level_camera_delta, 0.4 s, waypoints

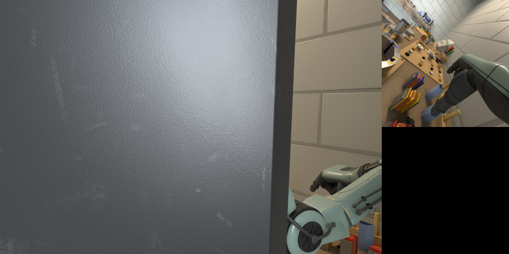R 447 308 821, 3 89 46, -41 -40 82, 77, tips 20 -9 149, 19 121 150, 8 52 90, -13 49 80. Base. Camera 431, 0 9 100, 100 -1 0

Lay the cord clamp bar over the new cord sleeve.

R498506494501496501500t500500500i500500500m500500500r500500500 B500500500
